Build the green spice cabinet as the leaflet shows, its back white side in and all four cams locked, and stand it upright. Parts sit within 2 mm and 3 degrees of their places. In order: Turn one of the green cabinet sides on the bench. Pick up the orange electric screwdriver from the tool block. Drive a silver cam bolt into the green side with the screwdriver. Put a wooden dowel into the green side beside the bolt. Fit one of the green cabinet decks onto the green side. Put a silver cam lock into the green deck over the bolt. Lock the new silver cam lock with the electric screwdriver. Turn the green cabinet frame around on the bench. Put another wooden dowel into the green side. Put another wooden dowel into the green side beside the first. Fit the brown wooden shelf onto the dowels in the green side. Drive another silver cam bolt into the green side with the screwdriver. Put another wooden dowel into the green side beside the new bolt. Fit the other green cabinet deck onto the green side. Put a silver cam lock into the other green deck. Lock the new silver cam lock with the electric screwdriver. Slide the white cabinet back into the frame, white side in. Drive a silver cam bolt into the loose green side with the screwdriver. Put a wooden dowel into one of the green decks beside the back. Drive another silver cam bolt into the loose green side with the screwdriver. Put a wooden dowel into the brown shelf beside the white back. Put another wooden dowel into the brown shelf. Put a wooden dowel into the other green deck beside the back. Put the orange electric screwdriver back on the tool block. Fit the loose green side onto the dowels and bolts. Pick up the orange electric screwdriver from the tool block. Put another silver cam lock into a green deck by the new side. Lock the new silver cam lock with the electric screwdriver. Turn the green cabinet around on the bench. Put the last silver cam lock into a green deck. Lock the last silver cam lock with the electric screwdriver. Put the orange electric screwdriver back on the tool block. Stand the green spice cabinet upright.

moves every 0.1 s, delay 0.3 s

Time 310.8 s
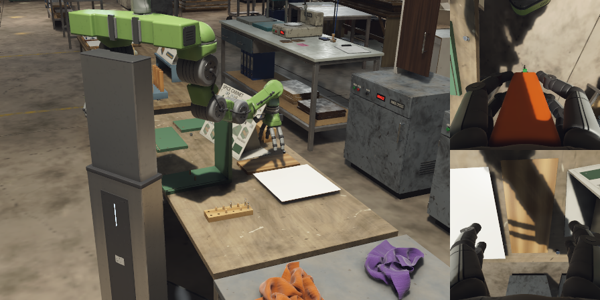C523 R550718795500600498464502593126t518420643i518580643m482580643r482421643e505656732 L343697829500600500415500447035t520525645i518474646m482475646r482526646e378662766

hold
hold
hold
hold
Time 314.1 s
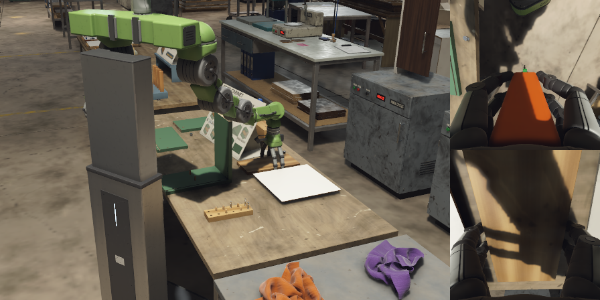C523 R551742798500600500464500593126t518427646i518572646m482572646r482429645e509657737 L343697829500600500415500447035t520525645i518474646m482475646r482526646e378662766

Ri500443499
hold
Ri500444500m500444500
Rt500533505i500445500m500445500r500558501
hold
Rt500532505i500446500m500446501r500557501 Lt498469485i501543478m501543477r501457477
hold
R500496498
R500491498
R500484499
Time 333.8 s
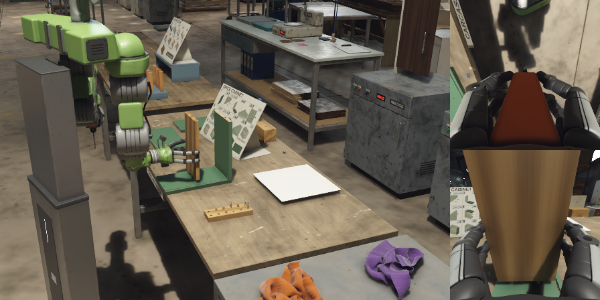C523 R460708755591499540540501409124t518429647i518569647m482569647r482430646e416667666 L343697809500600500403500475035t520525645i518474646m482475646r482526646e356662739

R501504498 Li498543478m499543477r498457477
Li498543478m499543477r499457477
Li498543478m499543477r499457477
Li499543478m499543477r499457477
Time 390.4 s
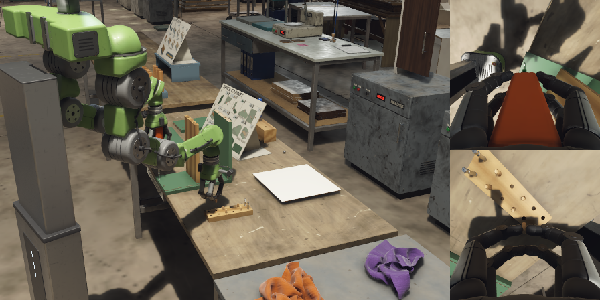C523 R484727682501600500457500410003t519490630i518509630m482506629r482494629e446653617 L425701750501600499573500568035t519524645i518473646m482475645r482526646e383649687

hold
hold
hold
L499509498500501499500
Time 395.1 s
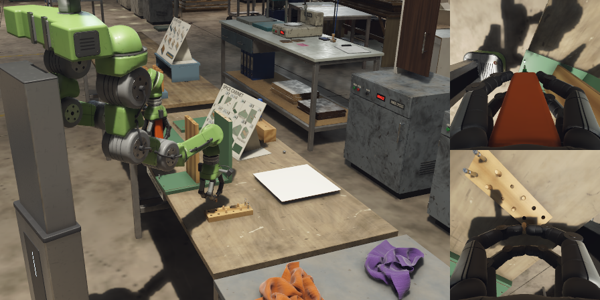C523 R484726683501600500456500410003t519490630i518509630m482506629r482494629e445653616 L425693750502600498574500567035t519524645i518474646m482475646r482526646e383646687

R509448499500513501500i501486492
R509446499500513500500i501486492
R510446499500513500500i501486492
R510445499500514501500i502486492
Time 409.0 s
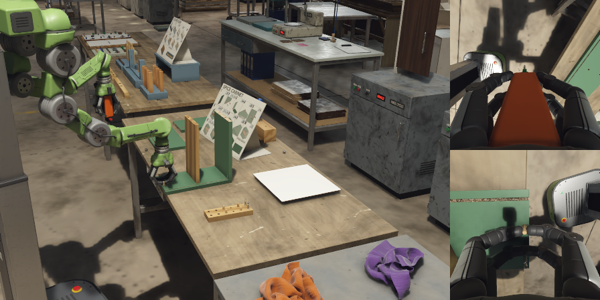C523 R430740739497600500409497460003t518491629i518509629m482505629r482495629e377662687 L355693834502600498574500567035t519524645i518474646m482475646r482526646e313646772

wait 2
R498506498
R498503498t500511494i500480489m500484489r500515490
Rt500504498i500493497m500494497r500506497
R499503498t500500499i500499500m500500501r500500501
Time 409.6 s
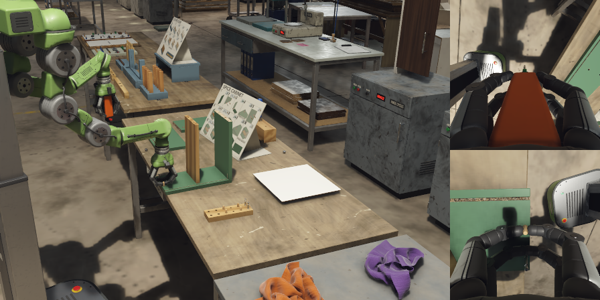C523 R430741739497600500409497460003t519491628i518510630m482505629r482495629e377662688 L355693834502600498574500567035t519524645i518474646m482475646r482526646e313646772

Rt500499500i500501500m500501500r500499500
Rt500498500i500502500m500501499r500498499
Rt500497500i500502500m500502499r500498499
Rt500494501i500506500m500507500r500493500
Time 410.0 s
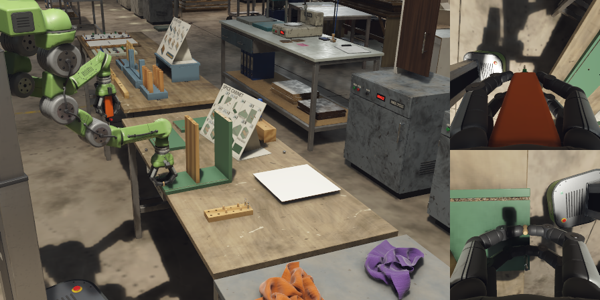C523 R430741739497600500409497459003t519491628i518510630m482506630r482494629e377662687 L356693834502600498574500567035t519524645i518474646m482475646r482526646e313646772

Rt500491501i500507500m500510501r500491501
Rt500495501i500505500r500491501
Rt500498501 Li499544477m499543477r499457477
Li499544477m499543477r499457477
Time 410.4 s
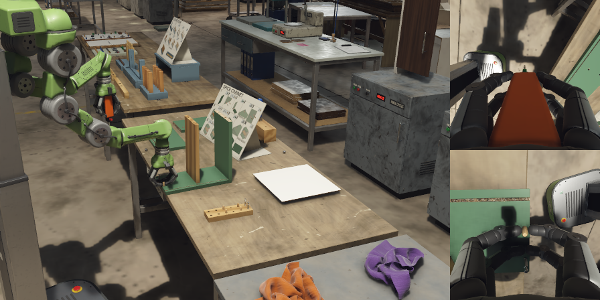C523 R430742739496600500409497459010t519487629i518513630m482509629r482491629e377662687 L356693834502600498574500567035t519524645i518474646m482475646r482526646e313646772

Rm500501500 Li499544477m499543477r499457477
R499499499 Li499544477m499543477r499457477
R499494499 Li499544477m499543477r499457477
R499488499 Li499544477m499543477r499457477
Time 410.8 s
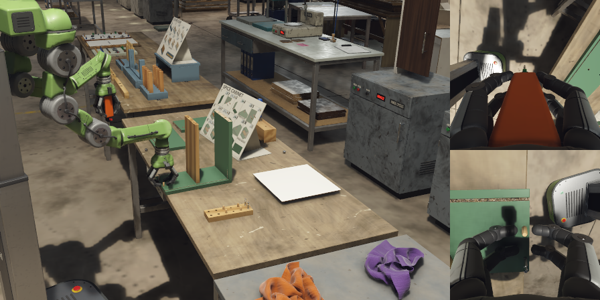C523 R430742739496600500409497459020t519482630i518518630m482517630r482482630e377662687 L355693834502600498574500567035t519524645i518474646m482475646r482526646e313646772

R499479499 Li499544477m499543477r499457477
R500473499501500500500 Li499544477m499543477r499457477
R500476499 Li499544477m499543477r499457477
R500485498 Li499544477m499543477r499457477
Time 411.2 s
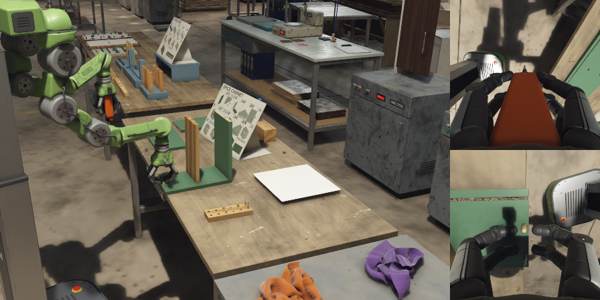C523 R429738739496600501409497459020t519482630i518518630m482518630r482482630e376662687 L356693834502600498574500567035t519524645i518474646m482475646r482526646e313646772

R499492499 Li499544477m499543477r499457477
Li499544477m499543477r499457477
Li499544477m499543477r499457477
R500500499 Li499544477m499543477r499457477
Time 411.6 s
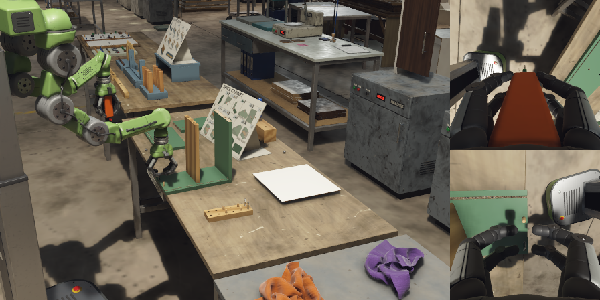C523 R429730739496600502409497459020t519482630i518518630m482518630r482482630e375660685 L355693834502600498574500567035t519524645i518474646m482475646r482526646e313646772

Li499544477m499543477r499457477
Li499544477m499543477r499457477
Li499544477m499543477r499457477
Li499544477m499543477r499457477
Li499544477m499543477r499457477
Li499544477m499543477r499457477
Li499544477m499543477r499457477
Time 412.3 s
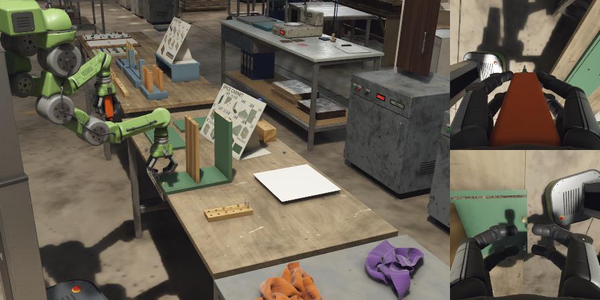C523 R429729739496600501409497459020t519482630i518518630m482518630r482482630e375660686 L356693834502600498574500567035t519524645i518474646m482475646r482526646e313646772

Li499544477m499543477r499457477
Li499544477m499543477r499457477
Rt500496503i500503503m500504503r500496503 Li499544477m499543477r499457477
Rt500477511i500522512m500523512r500478512 Li499544477m499543477r499457477
Rt500447510i500554512m500554512r500446512 Li499544477m499543477r499457477
Rt500433498i500573498m500573498r500427498 Li499544477m499543477r499457477
Rt500444487i500562486m500562486r500438486 Li499544477m499543477r499457477
Ri500536484r500464484 Li499544477m499543477r499457477
Rt500486492 Li499544477m499543477r499457477
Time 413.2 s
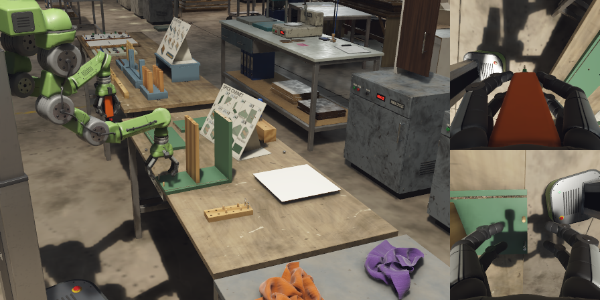C523 R429729739496600501409497459092t519445643i518553645m482553645r482447645e375660686 L356693834502600498574500567035t519524645i518474646m482475646r482526646e313646772

Li499544477m499543477r499457477
Rt500497498 Li499544477m499543477r499457477
R502494496500502500500t500501500i500498501m500498501r500502501 L501496499i499544477m499543477r499457477
R506485490499506500500t500507504i500490507m500490507r500510507e501492498 L505493498i499544477m499543477r499457477e502499502
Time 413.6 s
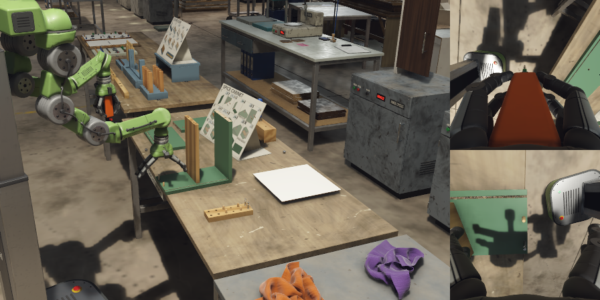C523 R429729739496600501409497459126t519401628i518602629m482601630r482398629e375660686 L356693834502600498574500567035t519524645i518474646m482475646r482526646e313646772

R511473483499511500500t500501501i500498502m500498502r500502502e502494499 L513487498i499544477m499543477r499457477e508494505
R515463476499515499500t500508506i500488508m500488508r500512508 L521480498i499544477m499543477r498457477
R518459472498517499500t500498499i500502498m500503497r500497498 L528473497501501500500i498544477m499543477r498457477
R521456472498517500500i500503497m500503497r500497497 L533468497i498544477m499543477r498457477
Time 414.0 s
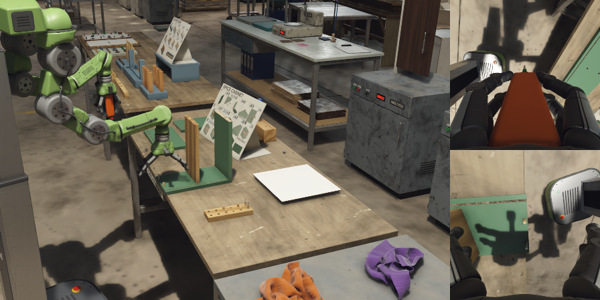C523 R431725736496600501406497465126t519403630i518597633m482597633r482403632e375658685 L357691834502600498574500567035t519524645i518474646m482475646r482526646e314645772

R523456474498517500500 L536466497500501501500i498544477m498543477r498457477
R525457476498517500500 L537466497500501501500i498544477m498543477r498457477
R527458478499516500500 L537466497501501500500i498544477m498543477r498457477
R529458479499516500500 L536466497i498544477m498543477r498457477
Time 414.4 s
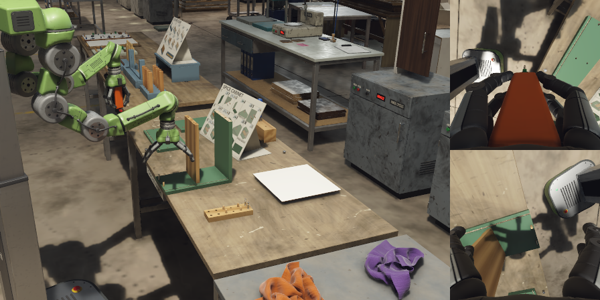C523 R440706725498600500401498490126t519402630i518597632m482597632r482402632e377655683 L370680834502600499575500566035t519524645i518474646m482475646r482526646e320639776

R531457480499516499500 L535466497501501499500i498544477m498543477r498457477
R532458482500515499500 L535466497i498544477m498543477r498457477
R532459484500515499500 L534467497500501500500i498544477m498543477r498457477
R532459484500515499500 L530470497i498544477m498543477r498457477
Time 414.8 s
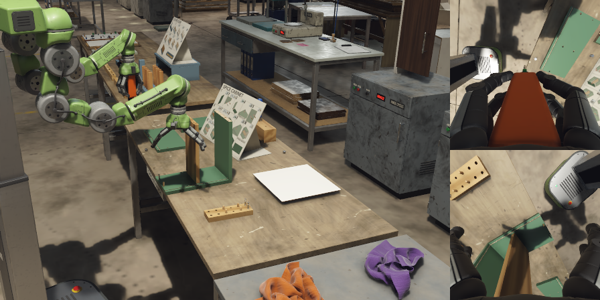C523 R452688716498600500401498515126t519402629i518599631m482599631r482401631e385646683 L387666833501600499576500565035t519524645i518474646m482475646r482526646e332628781

R527464487500513499500 L523477498501501500500i498544477m498543477r498457477
R518474490500509499500 L514485499i498544477m498543477r498457477
R509484494500505499500 L506491499i498544477m498543477r498457477
R502493498 Li498544477m498543477r498457477
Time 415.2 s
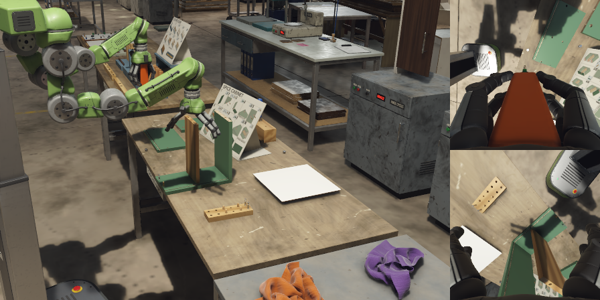C523 R467671709499600500407499537126t519402629i518599631m482599631r482401631e397634684 L402653832500600500576500564035t519524645i518474646m482475646r482526646e343616785

L497497499i498544477m498543477r498457477
Re499491500 Li498544477m498543477r498457478e500491501
Li498544477m498543477r498457478
Li498544477m498543477r498457477
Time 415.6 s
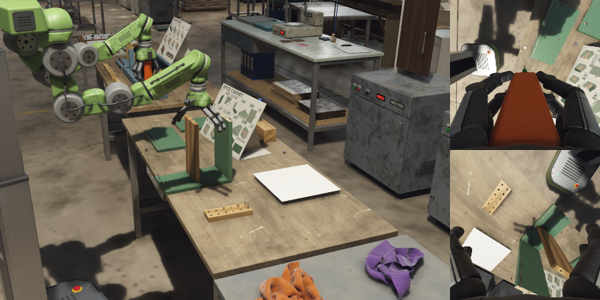C523 R471665707500600500410499543126t519402629i518599631m482599631r482401631e402628684 L405650831500600500577500564035t519524645i518474646m482475646r482526646e347612786

R499499499 Li498544477m498543477r498457477
Li498544477m498543477r498457477
R498499499 Li498544477m498543477r498457478
R497499499 L497498500i498544477m498543477r498457478
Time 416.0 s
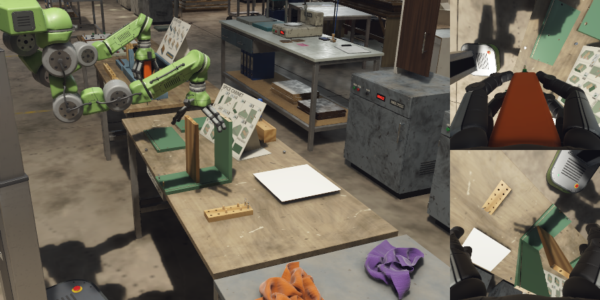C523 R471665707500600500410500543126t519402629i518599631m482599631r482401631e401626684 L405650832500600500577500564035t519524645i518474646m482475646r482526646e346611786

Li498544477m498543477r498457477
L497499500i498544477m498543477r498457477
Li498544477m498543477r498457477
Li498544477m498543477r498457478
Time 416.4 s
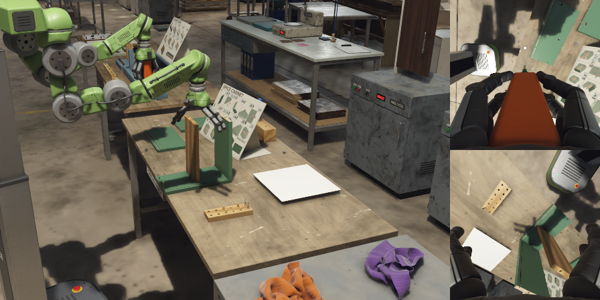C523 R471665707500600500410500543126t519402629i518599631m482599631r482401631e401626684 L405650832500600500577500564035t519524645i518474646m482475646r482526646e346611786

Li498544477m498543477r498457478
Li498544477m498543477r498457477 B502503500
Li498544477m498543477r498457477 B506507500
Li498544477m498543477r498457478 B511512500
Li498544477m498543477r498457478 B515518501
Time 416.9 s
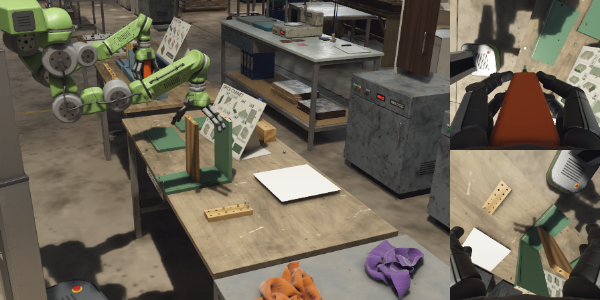C523 R471665707500600500410500543126t519402629i518599631m482599631r482401631e401626684 L404650832500600500577500564035t519524645i518474646m482475646r482526646e346612786

Li498544477m498543477r498457478 B519523501
Li498544477m498543477r498457477 B522527501
Li498544477m498543477r498457477 B526532501
Li498544477m498543477r498457478 B530536501
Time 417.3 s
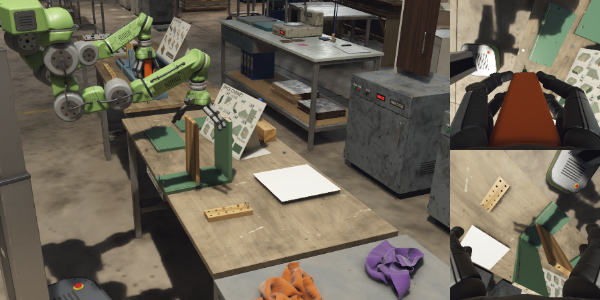C523 R471665713500600501410499543126t519402629i518599631m482599631r482401631e401626691 L405650837500600501577500564035t519524645i518474646m482475646r482526646e346612793

Li498544477m498543477r498457478 B533539500
Li498544477m498543477r498457478 B535542500
Li498544477m498543477r498457477 B538546501
Li498544477m498543477r498457477 B540549501
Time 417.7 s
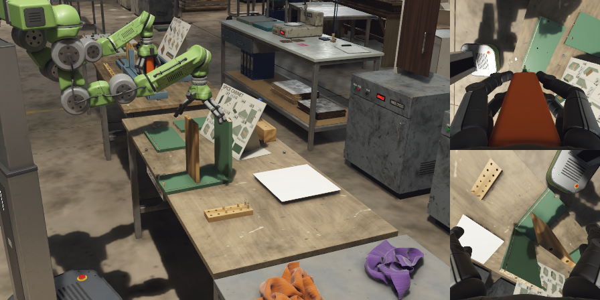C523 R472665732500600500410500543126t519402629i518599631m482599631r482401631e402626709 L404650856500600500577500564035t519524645i518474646m482475646r482526646e346612811

Li498544477m498543477r498457478 B542551501
Li498544477m498543477r498457478 B543553501
Li498544477m498543477r498457478 B545555502
Li498544477m498543477r498457477 B546555502
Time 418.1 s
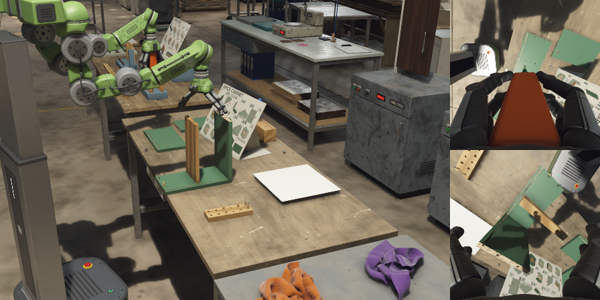C523 R472665758500600501410500543126t519402629i518599631m482599631r482401631e402626735 L405650882500600501576500564035t519524645i518474646m482475646r482526646e347612837

Li498544477m498543477r498457477 B546555501
L499498499i498544477m498543477r498457478 B545555501
Li498544477m498543477r498457478 B545554501
Li498544477m498543477r498457478 B544553501
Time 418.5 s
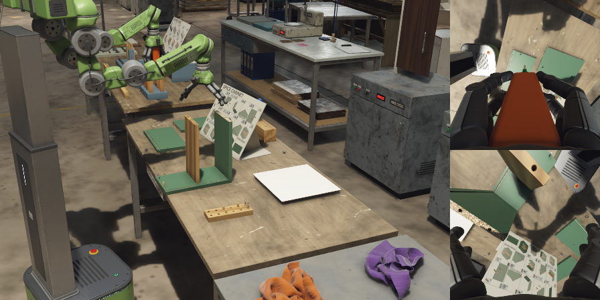C523 R473665790500600500409500542126t519402629i518599631m482599631r482401631e403626766 L405650914500600500576500565035t519524645i518474646m482475646r482526646e347612868

Li498544477m498543477r498457477 B543552501
Li498544477m498543477r498457477 B541549501
Li498544477m498543477r498457478 B539547501
Li498544477m498543477r498457478 B536544501
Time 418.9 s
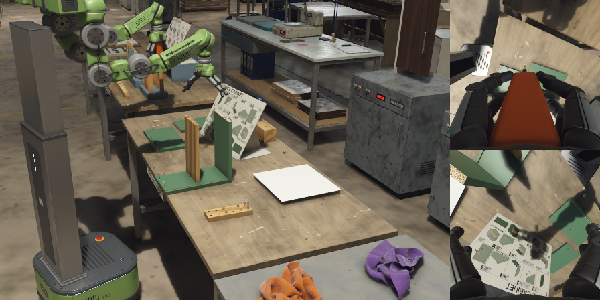C523 R473665822500600500409500542126t519402629i518599631m482599631r482401631e403626798 L405650946500600500576500565035t519524645i518474646m482475646r482526646e347611899

R499499497500501500500 Li498544477m498543477r498457478 B534541501
Li498544477m498543477r498457477 B531537501
Li498544477m498543477r498457477 B528534501
Li498544477m498543477r498457478 B524529501
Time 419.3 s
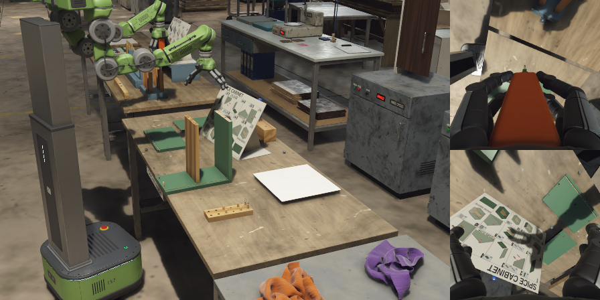C523 R473665850500600500409500542126t519402629i518599631m482599631r482401631e403626825 L405650974500600500576500565035t519524645i518474646m482475646r482526646e347611926

Li498544477m498543477r498457478 B520524500
Li498544477m498543477r498457478 B516520500
Li498544477m498543477r498457478 B512515500
Li498544477m498543477r498457478 B508510500
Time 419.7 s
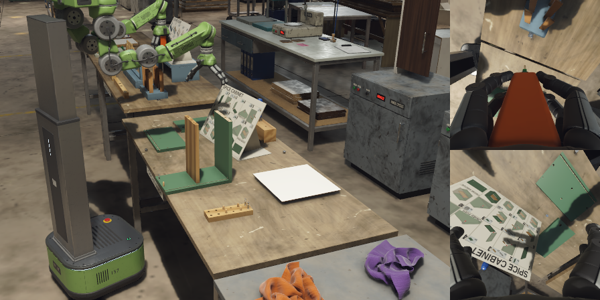C523 R474665870500600500409500542126t519402629i518599631m482599631r482401631e404626845 L405650994500600500576500565035t519524645i518474646m482475646r482526646e347611946

Li498544477m498543477r498457478
Li498544477m498543477r498457478
Li498544477m498543477r498457478
Li498544477m498543477r498457478
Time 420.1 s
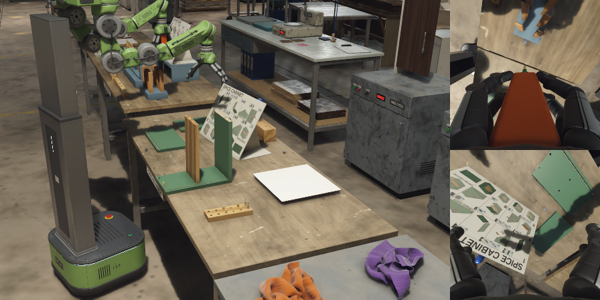C523 R473665879500600500409500542126t519402629i518599631m482599631r482401631e404626854 L404650999500600500576500565035t519524645i518474646m482475646r482526646e347611955

Li498544477m498543477r498457478
Li498544477m498543477r498457478
Li498544477m498543477r498457478
Li498544477m498543477r498457478
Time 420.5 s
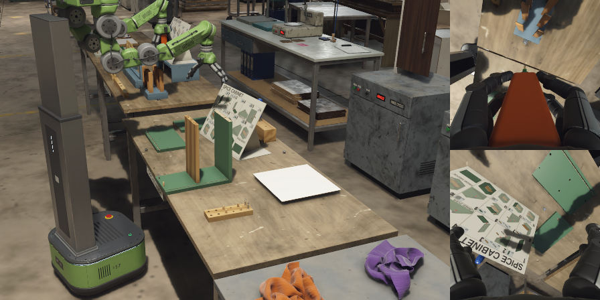C523 R474665878500600500409500542126t519402629i518599631m482599631r482401631e404626854 L405650999500600500576500565035t519524645i518474646m482475646r482526646e347611955

Li498544477m498543477r498457478
Li498544477m498543477r498457478
Li498544477m498543477r498457478
Li498544477m498543477r498457478
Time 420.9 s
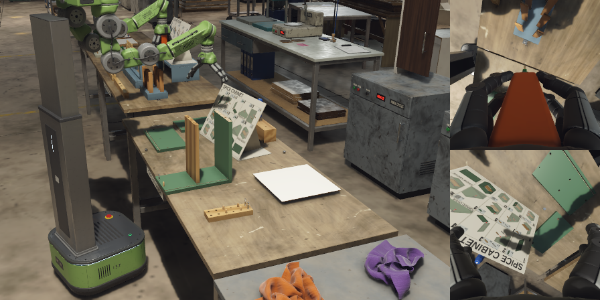C523 R474665879500600500409500542126t519402629i518599631m482599631r482401631e404626854 L405650999500600500576500565035t519524645i518474646m482475646r482526646e347611955

Li498544477m498543477r498457478
Li498544477m498543477r498457478
Li498544477m498543477r498457478
Li498544477m498543477r498457478
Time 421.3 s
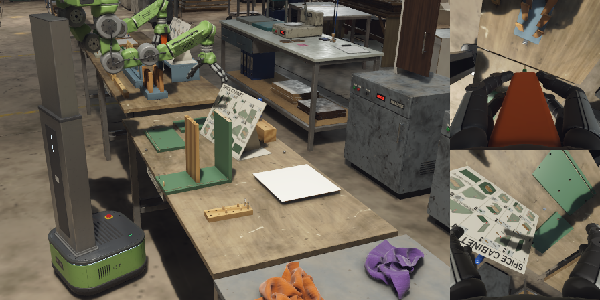C523 R474665878500600500409500542126t519402629i518599631m482599631r482401631e404626854 L405650999500600500576500565035t519524645i518474646m482475646r482526646e347611955

Li498544477m498543477r498457478
Li498544477m498543477r498457478
R497501503501501500500 Li498544477m498543477r498457478
R496504509501502501500e502500504 Li498544477m498543477r498457478
R492509520502503502500e502501507 Li498544477m498543477r498457478
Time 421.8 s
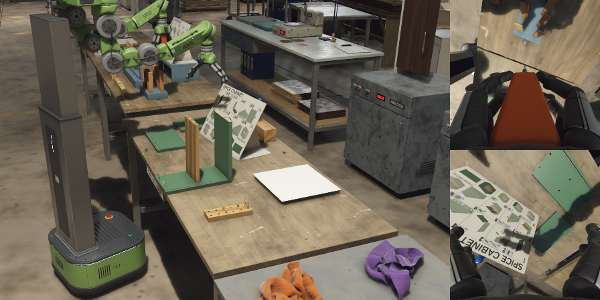C523 R474665879500600500409500542126t519402629i518599631m482599631r482401631e404626854 L405650999500600500576500565035t519524645i518474646m482475646r482526646e347611955

R488513532504505503500e501504510 Li498544477m498543477r498457478
R485517540506507504500e499508512 Li498544477m498543477r498457478
R483518544507508505500 Li498544477m498543477r498457478
R479519545506508506500 Li498544477m498543477r498457478
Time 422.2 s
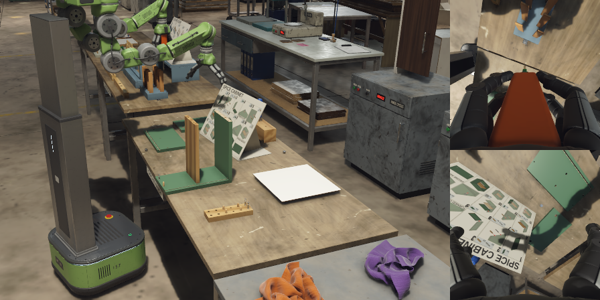C523 R472668885497600503411496546126t519402629i518599631m482599631r482401631e404626856 L405650999500600500576500565035t519524645i518474646m482475646r482526646e347611955

R477518545506509506500 Li498544477m498543477r498457478
R475518543506509507500 Li498544477m498543477r498457478
R472518542505509508500 Li498544477m498543477r498457478
R470517541505509508500 Li498544477m498543477r498457478
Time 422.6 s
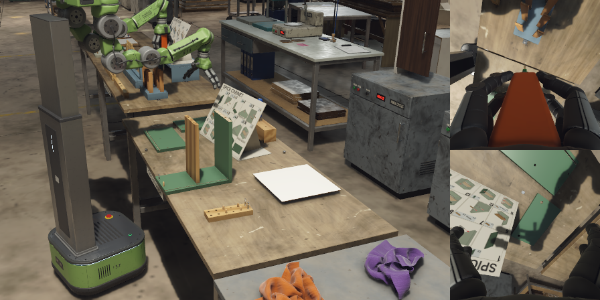C523 R464677905490599511418485555126t519402629i518599631m482599631r482401631e403631861 L405650999500600500576500565035t519524645i518474646m482475646r482526646e347611955

R468516540505509509500 Li498544477m498543477r498457478
R469516537504510508500 Li498544477m498543477r498457478
R472516534502510507500 Li498544477m498543477r498457478
R488518525498510504500 Li498544477m498543477r498457478
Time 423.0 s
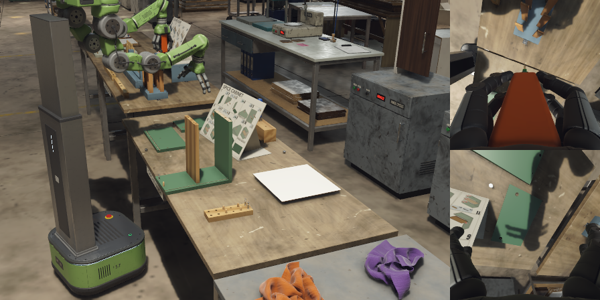C523 R452685924481596520429472565126t519402629i518599631m482599631r482401631e402639867 L405650999500600500576500565035t519524645i518474646m482475646r482526646e347612955

R507520514494511499500 Li498544477m498543477r498457478
R521521505491512494500 Li498544477m498543477r498457478
R528520500489512491500 Li498544477m498543477r498457478
R530517498488511490500 Li498544477m498543477r498457478
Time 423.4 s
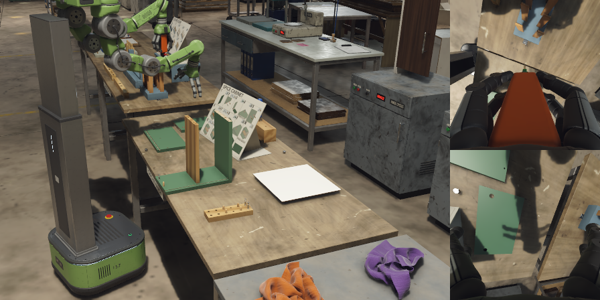C523 R444693938476595522442468575126t519402629i518599631m482599631r482401631e400644873 L404650999500600500576500565035t519524645i518474646m482475646r482526646e347612955

R529514497489511489500 Li498544477m498543477r498457478
R524510497491509490500 Li498544477m498543477r498457478
R517506497493507492500 Li498544477m498543477r498457478
R510502497496504495500 Li498544477m498543477r498457478
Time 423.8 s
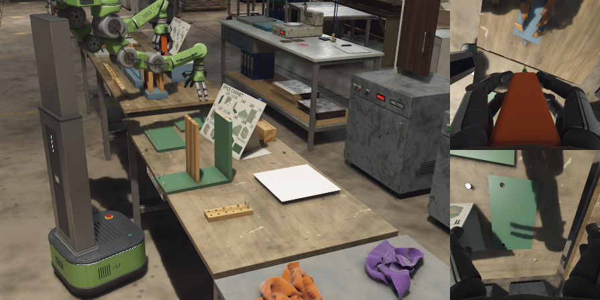C523 R456702938490599508454488588126t519402629i518599631m482599631r482401631e405642879 L405650999500600500576500565035t519524645i518474646m482475646r482526646e347612955

Li498544477m498543477r498457478
R500499498 Li498544477m498543477r498457478
Li498544477m498543477r498457478
Li498544477m498543477r498457478
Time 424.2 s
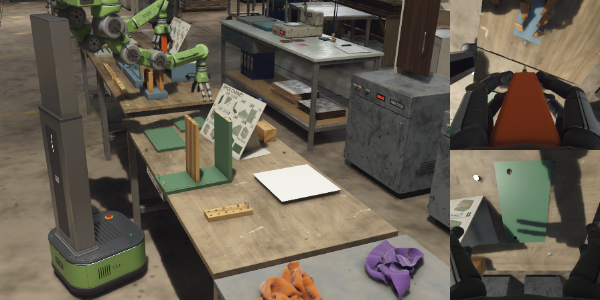C523 R463705937500600500461500592126t519402629i518599631m482599631r482401631e408639883 L405650999500600500576500565035t519524645i518474646m482475646r482526646e347612955

R499502499 L499501499i498544477m498543477r498457478
R499509499e502508502 L499508499i498544477m498543477r498457478e502509502
R499517498e502517501 L499516499i498544477m498543477r498457478e502517502
R499523498e502521501 L499522499i498544477m498543477r498457478e502523502
R500526499e502522502 L499525499i498544477m498543477r498457478e502525501
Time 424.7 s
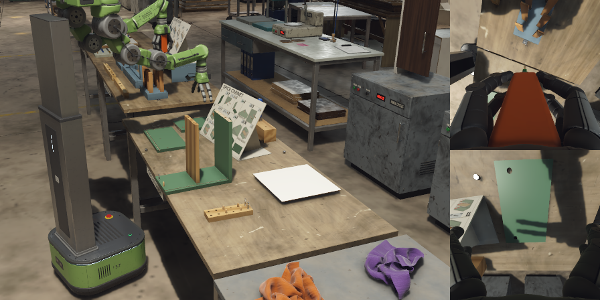C523 R464706937500600500461500592126t519402629i518599631m482599631r482401631e408639884 L405651999500600500576500565035t519524645i518474646m482475646r482526646e347612955

R499525499e502522502 L499524498i498544477m498543477r498457478e501524501
R498521499e501520502 L499520498i498544477m498543477r498457478e502522501
R498519499e501519502 L498518498i498544477m498543477r498457478e502520502
R499517498e502519501 L498516498i498544477m498543477r498457478e502518502
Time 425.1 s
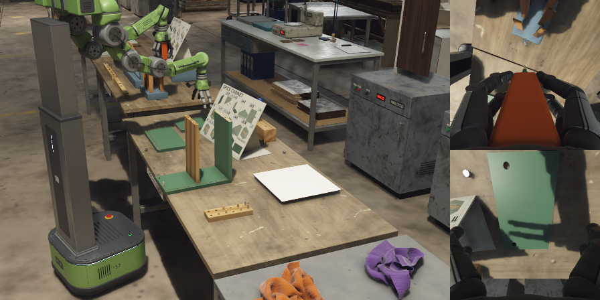C523 R464717937500600500461500592126t519402629i518599631m482599631r482401631e408648884 L405663999500600500576500566035t519524645i518474646m482475646r482526646e347622955

R499511498e502516501 L499510499i498544477m498543477r498457478e502513502
L499503499i498544477m498543477r498457478
Li498544477m498543477r498457478
Li498544477m498543477r498457478
